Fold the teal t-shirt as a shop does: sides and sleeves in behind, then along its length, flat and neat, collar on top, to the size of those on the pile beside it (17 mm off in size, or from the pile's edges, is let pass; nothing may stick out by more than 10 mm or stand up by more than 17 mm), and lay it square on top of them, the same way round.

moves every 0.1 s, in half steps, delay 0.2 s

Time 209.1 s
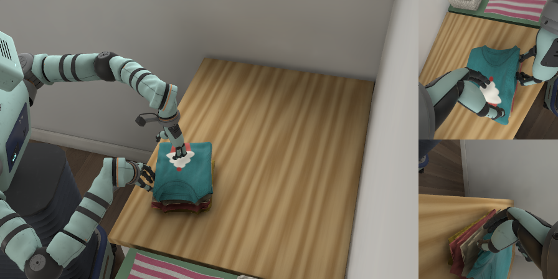C546 R438785480549587498488509599026t513520604i518558605m503559605e381761402 L451766499457585531431447549059t513497604i518424605m503425605e406726553

R477498503
R474498503
R477496503
R478494502
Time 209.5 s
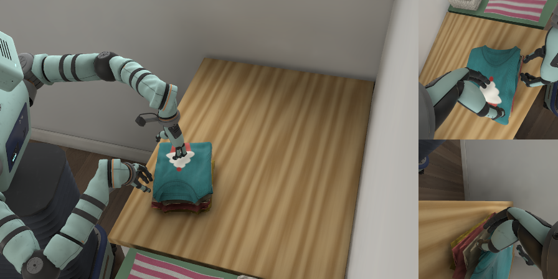C546 R434785481550587499487509599026t513520604i518558605m503559605e379762400 L451766499457585531431447549059t513497604i518424605m503425605e406726553

R481494502
R487494503
R490494503
R493494503
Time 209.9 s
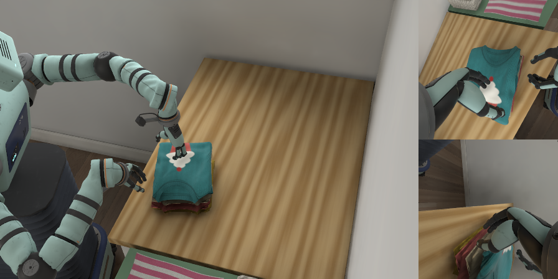C546 R430785481550587499487509599026t513520604i518558605m503559605e377761398 L451766499457585531431447549059t513497604i518424605m503425605e406726553

R494496502
hold
hold
R497492500500502503500t500499500i500501500 L495496504i500501500
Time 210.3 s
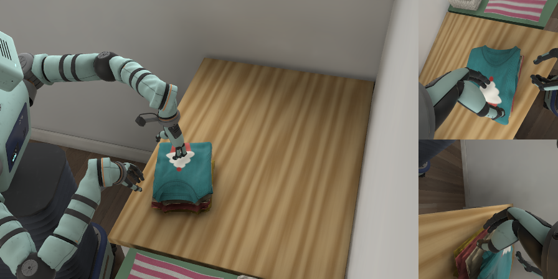C546 R428784481550587499487509599026t513520604i518558605m503559605e377761398 L451766499457585531431447549059t513497604i518424605m503425605e406726553

R495488497498506504500i500502500m500501500 L491494505
R492486493498512507500 L489492506499500498500
R491482492499516508500t500498500i500502500m500502500 L487490506498498497500
R490478490497520510500 L485490507498498497500
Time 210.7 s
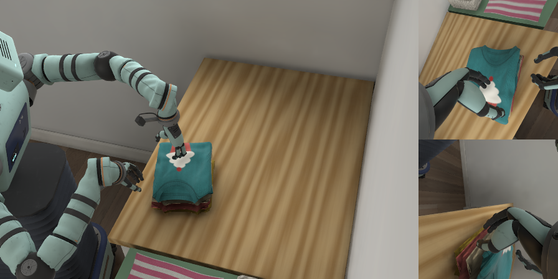C546 R428783480548588498489509599027t513520604i518559606m503559605e377760398 L451765500457585531431447549059t513497604i518425605m503425605e406726554

R487478487499522511500t500498500i500502500m500502500 L483490508i500499500m500499500
R487478487500524513500 L483488508498498497500
R487478487500524513500t500498500i500502500m500502500 L485488507t500501500
R487478487500524510500 L483490508498498497500
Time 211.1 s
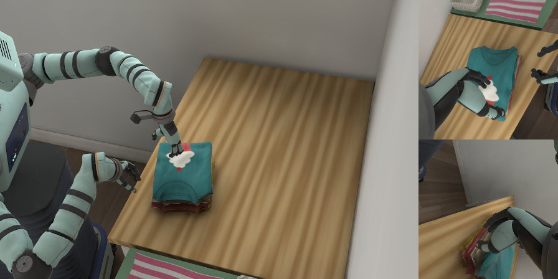C546 R426780477540591490503509600031t512518604i518561606m503561605e377754396 L448764501458586530430449549059t513497604i518425605m503425605e407725558

R488478489500524510500t500497500i500502500m500502500 L483490508498498497500
R490478488502524512500 L483490508
R490480488502524512500t500498500i500502500m500502500 L483490508498498497500i500499500m500499500
R490484488502524509500 L483492508
